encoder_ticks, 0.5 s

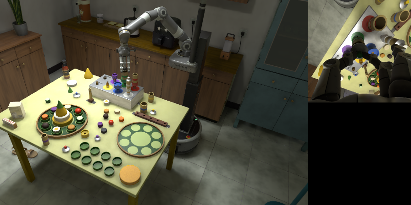R joints -27 40 39 79 -45 80 -80, 443 508 1153, -4 5 -100, -55 83 6, 12, tips 0 -18 176, 30 97 176, 0 17 178, -30 99 175. Torso joints 871. Base. Camera -433 2090 2133, 27 -75 -60, -92 -39 8
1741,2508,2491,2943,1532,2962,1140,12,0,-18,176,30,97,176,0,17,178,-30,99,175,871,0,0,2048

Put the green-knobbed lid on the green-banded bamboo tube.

1740,2512,2489,2953,1533,2943,1152,0,0,-11,173,30,97,176,0,7,174,-30,99,175,872,0,0,2048
